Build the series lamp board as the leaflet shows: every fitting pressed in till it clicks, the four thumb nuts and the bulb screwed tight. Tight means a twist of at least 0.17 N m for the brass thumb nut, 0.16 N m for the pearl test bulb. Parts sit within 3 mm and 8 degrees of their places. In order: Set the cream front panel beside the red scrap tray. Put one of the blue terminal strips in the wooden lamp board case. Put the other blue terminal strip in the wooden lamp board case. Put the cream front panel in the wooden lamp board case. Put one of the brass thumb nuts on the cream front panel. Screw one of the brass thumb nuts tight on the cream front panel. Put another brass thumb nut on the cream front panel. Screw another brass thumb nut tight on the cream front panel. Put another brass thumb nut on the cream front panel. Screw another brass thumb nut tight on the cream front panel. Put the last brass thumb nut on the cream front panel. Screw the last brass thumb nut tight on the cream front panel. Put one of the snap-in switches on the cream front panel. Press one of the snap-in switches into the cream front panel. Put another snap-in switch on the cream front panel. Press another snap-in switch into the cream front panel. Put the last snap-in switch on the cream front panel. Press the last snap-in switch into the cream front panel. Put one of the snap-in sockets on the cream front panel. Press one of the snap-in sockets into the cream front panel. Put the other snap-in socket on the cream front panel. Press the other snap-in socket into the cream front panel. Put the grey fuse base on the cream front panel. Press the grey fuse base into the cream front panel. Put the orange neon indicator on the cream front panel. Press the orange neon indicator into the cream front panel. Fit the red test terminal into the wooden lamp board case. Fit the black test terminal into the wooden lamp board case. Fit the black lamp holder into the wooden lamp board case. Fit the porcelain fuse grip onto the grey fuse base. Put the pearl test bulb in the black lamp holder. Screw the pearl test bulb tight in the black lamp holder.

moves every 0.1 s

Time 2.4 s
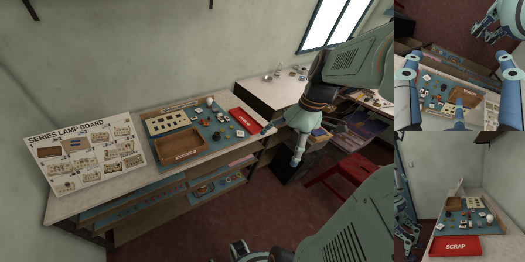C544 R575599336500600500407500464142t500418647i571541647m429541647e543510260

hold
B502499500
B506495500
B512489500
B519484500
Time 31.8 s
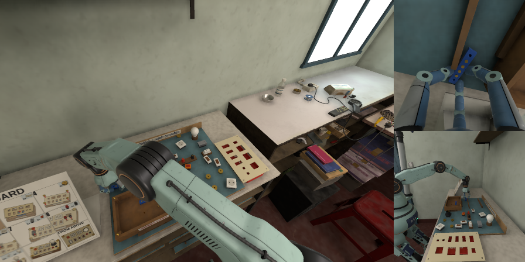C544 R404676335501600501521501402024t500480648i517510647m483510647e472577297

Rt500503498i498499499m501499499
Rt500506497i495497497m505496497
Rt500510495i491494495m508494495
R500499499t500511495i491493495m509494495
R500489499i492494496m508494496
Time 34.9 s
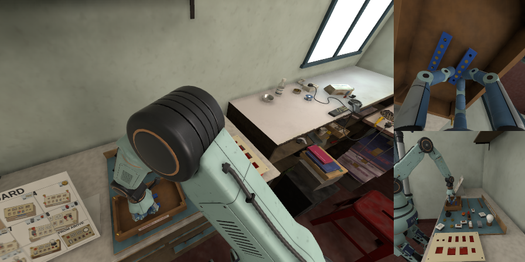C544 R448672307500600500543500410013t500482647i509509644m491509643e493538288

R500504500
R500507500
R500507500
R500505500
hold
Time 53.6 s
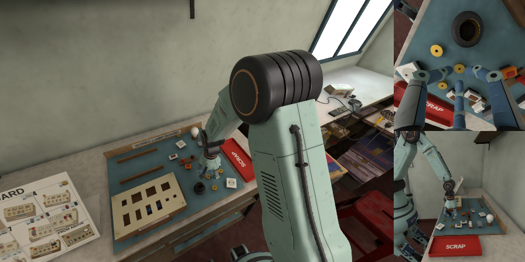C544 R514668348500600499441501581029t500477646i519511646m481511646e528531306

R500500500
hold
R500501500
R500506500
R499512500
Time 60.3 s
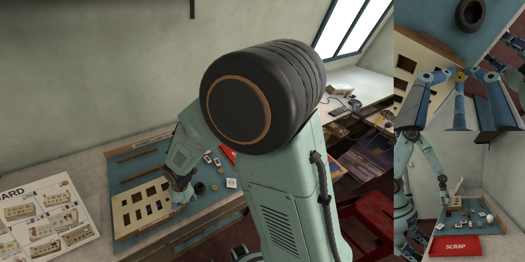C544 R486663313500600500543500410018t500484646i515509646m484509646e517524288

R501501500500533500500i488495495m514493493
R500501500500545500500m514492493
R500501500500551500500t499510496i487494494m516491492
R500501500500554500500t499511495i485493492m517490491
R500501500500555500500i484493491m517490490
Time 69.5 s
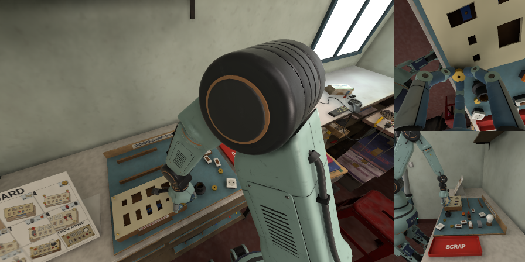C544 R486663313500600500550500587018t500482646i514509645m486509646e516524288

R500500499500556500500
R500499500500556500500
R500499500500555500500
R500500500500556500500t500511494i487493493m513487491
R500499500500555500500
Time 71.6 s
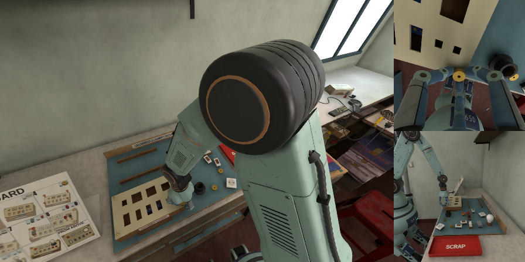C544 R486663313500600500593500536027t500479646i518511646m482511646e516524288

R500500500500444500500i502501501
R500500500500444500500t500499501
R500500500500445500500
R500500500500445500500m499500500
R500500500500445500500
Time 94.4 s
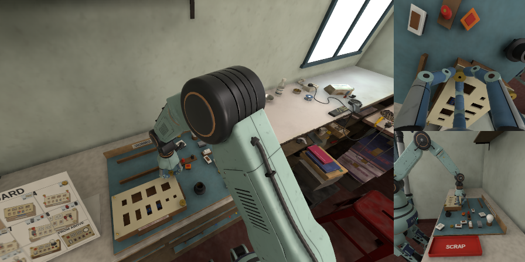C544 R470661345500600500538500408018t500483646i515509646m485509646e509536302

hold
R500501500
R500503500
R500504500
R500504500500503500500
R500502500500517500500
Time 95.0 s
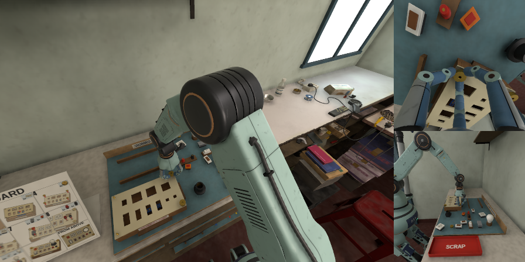C544 R470663345500600500537500407018t500484646i515509646m485509646e509537302

R500501500500534500500
R500501500500546500500
R499501500500552500500
R499501500500554500500i485495493m514489491
R499501501500555500500
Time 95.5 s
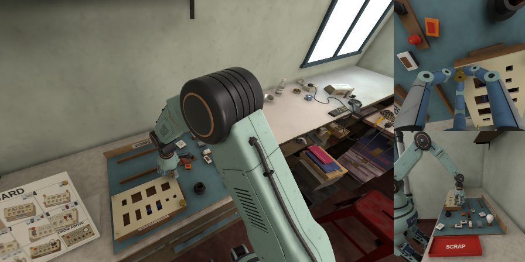C544 R470663345500600500455500411018t500484646i516508646m486510646e509537302

R499501501500555500500
R499501501500556500500i483496493m513488492
R499501501500555500500
R499501501500555500500
R499501501500555500500
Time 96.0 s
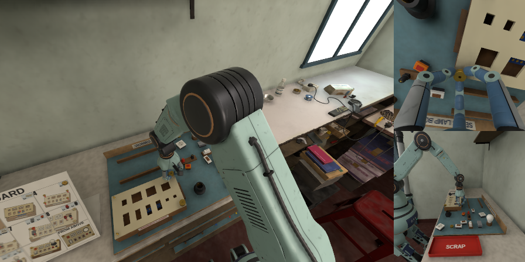C544 R470663345501600500400501495018t500483646i516508646m486509646e509537302

R499501501500555500500
R499501501500554500500
R499501502500555500500
R499501502501555500500
R499501502501555500500
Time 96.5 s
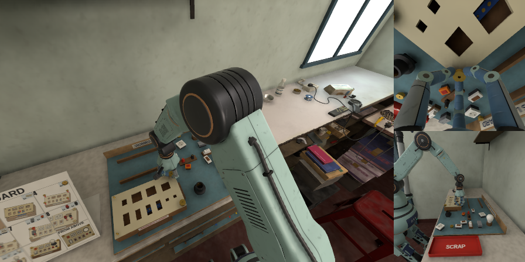C544 R470663345501600500445501583018t500483646i515508646m485508646e508537303

R500501502500555500500
R500501502500554501500t500512494i485497493m515491491
R500501502501555500500
R500501501500556500500
R500501501500555500500
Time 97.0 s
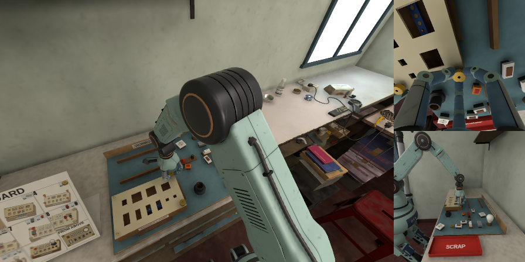C544 R470663345500600499545500589018t500483646i514508646m484508646e509537303

R500501501500554500500
R500501501501555500500
R501501501501555500500
R500501501500555500500i487496493
R500501501500554500500
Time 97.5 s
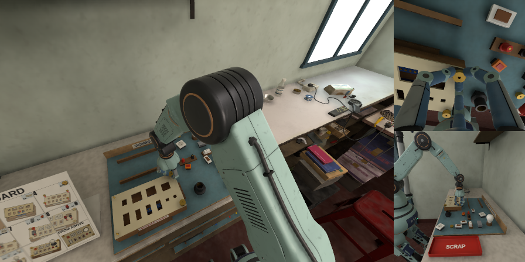C544 R470663346500600500600500507018t500483646i514509646m484508646e509537303

R500501500500550500500
R500501500500542500500
R500501500500524500500
R500500500500508500500
hold
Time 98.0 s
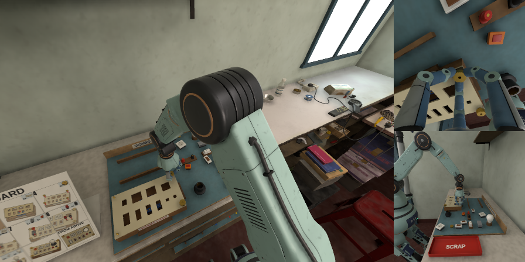C544 R470663346500600500586500449018t500484646i514509645m484509646e509537302

hold
R500501500t500506497i493497497m508495496
R500501500500499500500t500499500i499500500m501500500
R500501500500497500500t500498500i502501500m498501500
R500501500500494500500t500497500i503502500m497502500
R500501500500483500500
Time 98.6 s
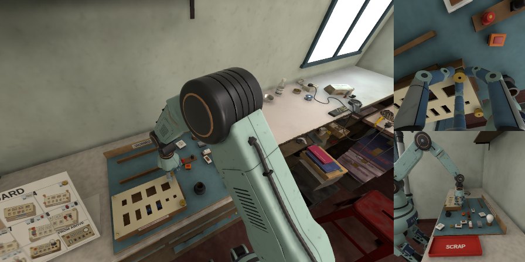C544 R470663345500600500590500456024t500481646i517510646m482510646e509537303

R500500500500469500500t500498500
R500499500500456500500t500498500i502501500
R500499500500449500500t500498501i502501501
R500500500500446500500t500498501
R500500500500445500500m499501501
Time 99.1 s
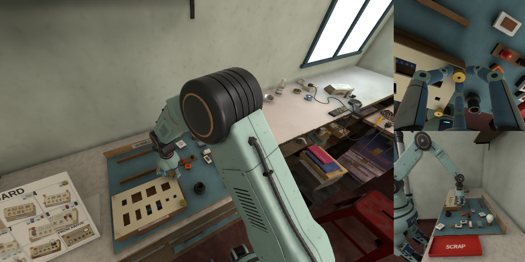C544 R470663345500600500591500542029t500478647i519512647m481511646e509537302

R500500500500445500500t500499500i501500500
R500500500500445500500
R500500500500445500500
R500500500500446500500
R500500500500446500500
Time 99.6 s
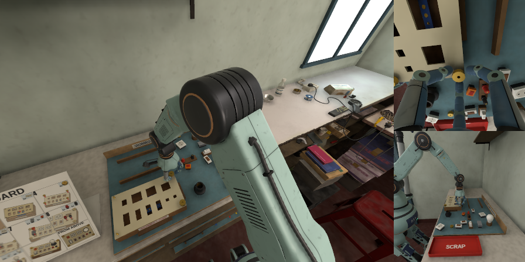C544 R470663345500600500509500600031t500477647i520512646m480512647e509537302

R500500500500445500500
R500500499500445500500
R501500499499445500500
R500500500499445500500
R500500500500445500500
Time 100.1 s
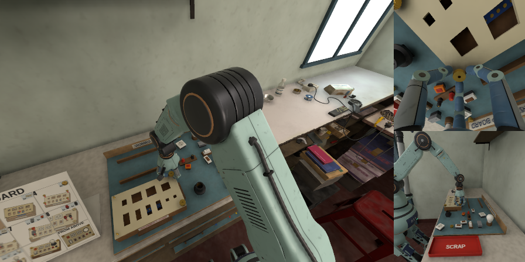C544 R470663345500600499418500558031t500477647i520512646m480512647e509537302

R500500500500445500500
R500500500500445500500
R500500500500445500500
R500500500500445500500
R500500500500445500500
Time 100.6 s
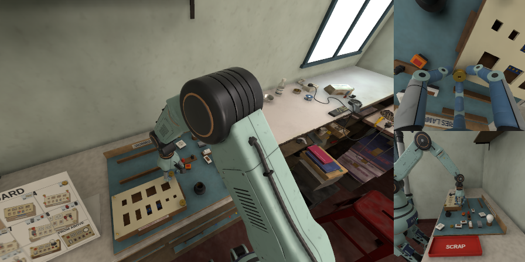C544 R470663345500600499409500459031t500477647i520512646m480512647e509537302

R500500500500446500500
R500500500500445500500
R500500499500445500500
R500500499500445500500
R500499500500447500500
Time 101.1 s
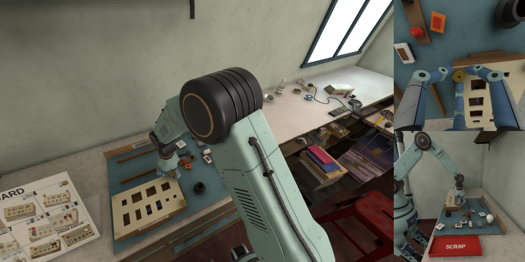C544 R470663345501600500489500401031t500477647i520512646m480512647e509537302

R500499500500451500500
R500500500500458501500
R500500500500476501500
R501500500500492500500
hold
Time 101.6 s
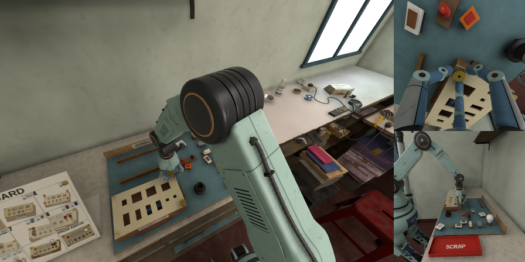C544 R470663345500600500539500408031t500477647i520512646m480512647e509536302

hold
R500500500500501500500t500505500i496498500m505497500
R500500500500502500500
R500500500500503500500t500505500i496497500m505497499
R500500500500506500500t500499500i496497500m504498500
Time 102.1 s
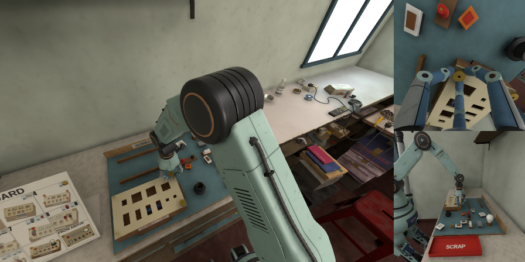C544 R470663345500600500535500406022t500480647i516509647m484510647e509537302

R500500500500517500500t500504498i497498498m505497497
R500501500500531500500t500507496i493496496m509494495
R500501500500544500500t500511495i490495494m511492493
R500500500500551500500t500510496i489496495
R500500500500554500500t500510496i487496494m512490493
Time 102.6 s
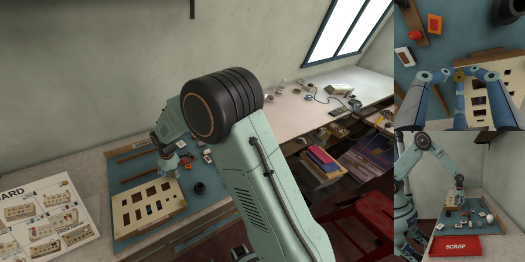C544 R470663345500600500463500407019t500482646i515507645m486510646e509537302

R500500500500555500500t500511495i486495493m513489492
R500499500500556500500t500512495i485494493m514489492
R500499500500555500500
R500500500500556500500m514488491
R500500500500556500500
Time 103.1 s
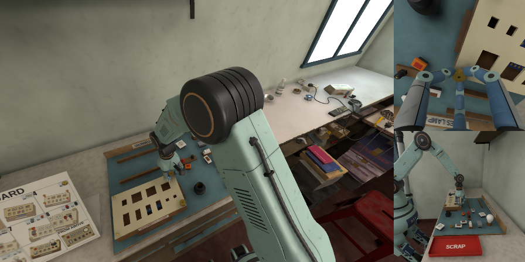C544 R470663345500600500401500486018t500483646i515507646m486510646e509536302

R500500500500556500500
R500500500500556500500
R501500500500556500500i485495492
R501500500500556500500
R501500500500555500500
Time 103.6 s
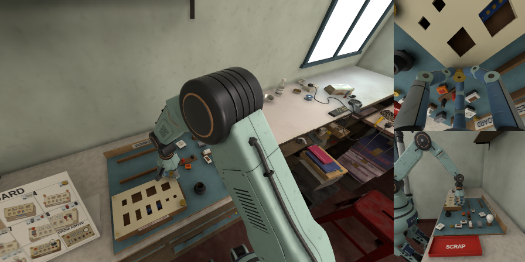C544 R470663345501600500439500579018t500483646i515508646m486510646e509537302

R501500500500556501500
R501500500500556501500
R501500500500555500500
R501500500500555500500t500511495i484495492m514487491
R501500500500556500500
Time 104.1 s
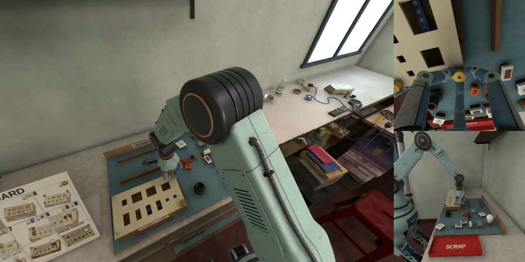C544 R470663345500600500539499592018t500483646i515508646m486509646e509537302

R501500500500556500500
R501500499500556500500
R501500499500555500500
R501500499500556500500
R501500499500556500500
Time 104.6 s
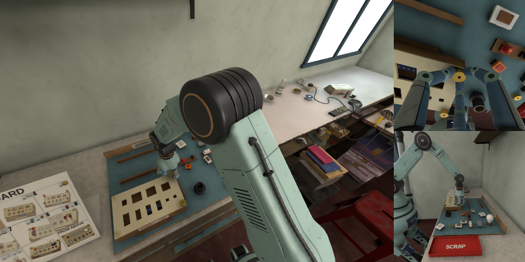C544 R470663345501600500599499512018t500483646i515508646m485509646e509537302

R501500499500555500500
R500500499500550500500
R500500499500541500500
R500500499500525500500
Ri485496492m513487491
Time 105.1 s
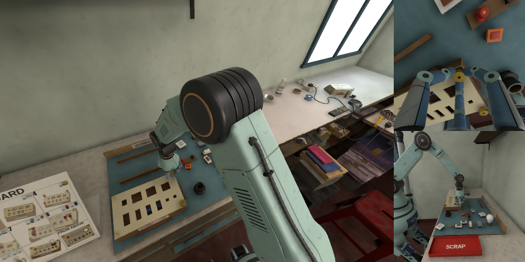C544 R470663345500600500583500444018t500483646i515508646m485509646e509537302

hold
hold
Rt500506498i492498497m507493496
R500499499500498500500t500501500i500499500m501500500
R500500499500497500500t500498500i502501500m498501500
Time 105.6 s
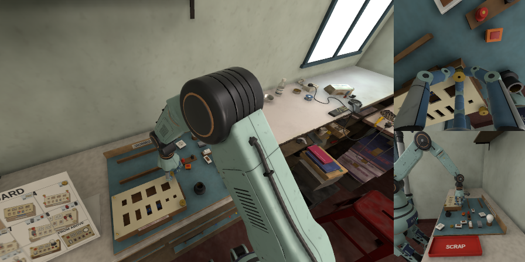C544 R470663345500600500583500445021t500481647i516508646m484510647e509537302

R500500499500494500500t500496500i503502500m497502500
R500500499500482500500t500497499
R500500500500468500500
R500500500500456500500t500499500i502501500m498501500
R500500500500448500500
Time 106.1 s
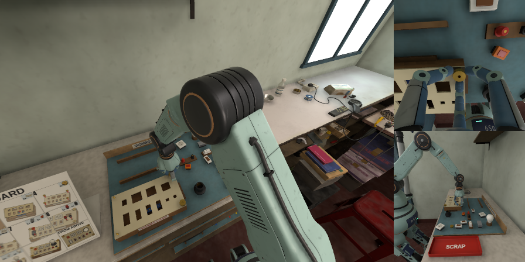C544 R470663345500600500600500496028t500478646i519510646m481511647e509537302

R500500500500446500500i502501501
R500500500500444500500t500499500
R500500500500444500500m499500500
R500500500500445500500
R500500500500444500500
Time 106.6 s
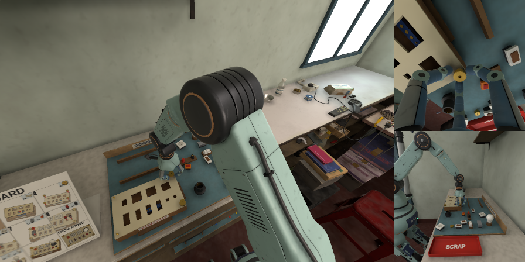C544 R470663345500600500552500585031t500477646i520511647m480512647e509537302

R500500500500445500500
R500500500500445500500
R500500501500444500500
R500500501500444500500
R500500500500445500500
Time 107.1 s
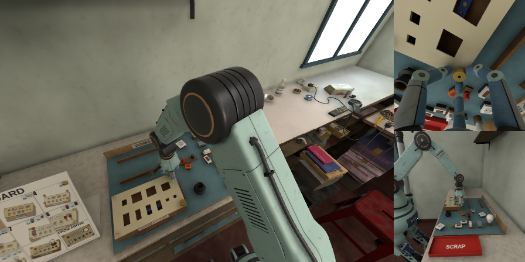C544 R470663345500600500452500588031t500476646i520511647m480512647e509536302

R500500500500445499500
R500500500500445499500
R500500500499445500500
R500500500499444500500
R500500500500444500500
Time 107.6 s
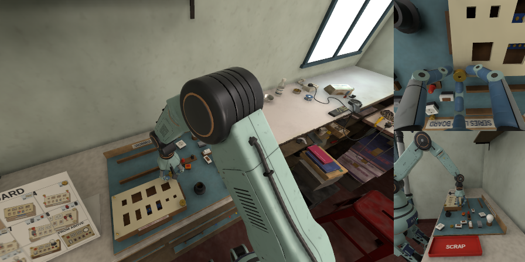C544 R470663345500600500400500501031t500476646i520511647m480512647e509537302

R500500499500445500500
R500500500500445500500
R500500500500445500500
R500500500500445500500
R500500500500445500500
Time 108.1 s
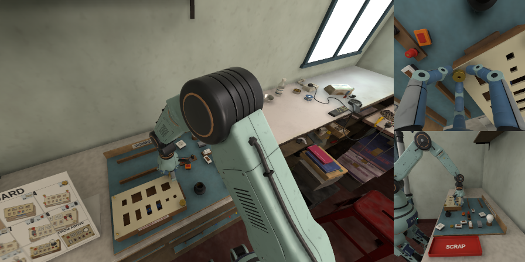C544 R470663345500600500450500414031t500476646i520511647m480512647e509537302

R500500500500445500500
R500500500500445500500
R500500500500450500500
R500500500500458500500
R500500500500476501500
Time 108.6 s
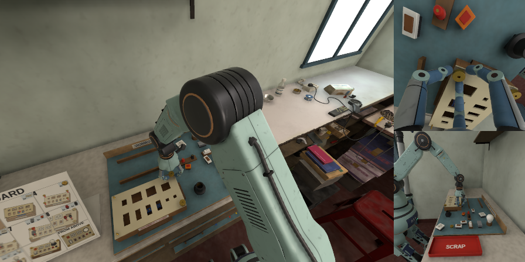C544 R470663345501600500536499407031t500476646i520511647m480512647e509537302

hold
R501500500500499500500
hold
Rt500504500i495497500m504498500
R500500500500501500500
Rt500504500i495497500m504498500
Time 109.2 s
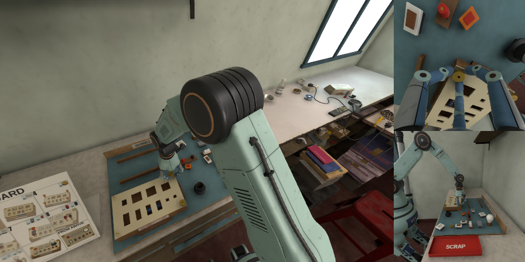C544 R470663345500600500538500407025t500479646i517510647m482510647e509537302

R500500500500502500500i496498500m504498500
R500500500500506500500t500504498i494497497m505497497
R500500500500518500500t500507497i491495495m509494495
R500500500500531500500t500508496i489494493m511493494
R500500500500543500500
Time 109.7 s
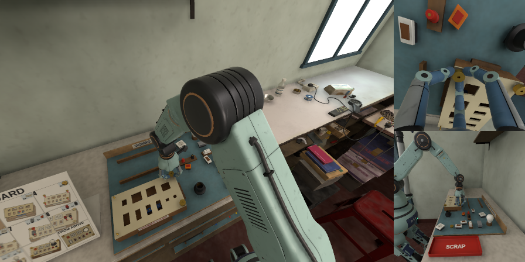C544 R470663345500600500512500401019t500481646i514507646m484509646e509537302

R500499500500552500500t500508496i489495494
R500499500500555499500t500509496i487494493m512492493
R500499500500556499500t500510495i486493492m513491492
R500499501501555500500i485493492m514490492
R500499501501555500500t500511496
